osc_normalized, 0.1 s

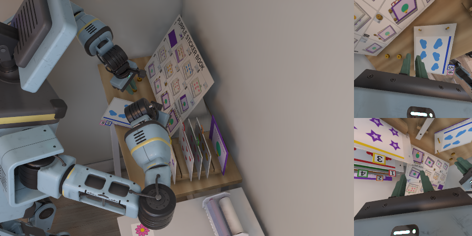R 508 -157 1013, 59 32 -74, -49 87 -2, 36. L 532 96 930, 33 6 -94, -86 -38 -33, 13. Base. Camera -68 -1040 2154, 40 55 -73, 83 -55 4

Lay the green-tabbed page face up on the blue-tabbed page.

[0.053, -0.161, 0.034, -0.255, 0.080, 0.128, 0.34, 0.000, 0.000, 0.000, 0.000, 0.000, 0.000, 0.76, 0.000, 0.000, 0.000]
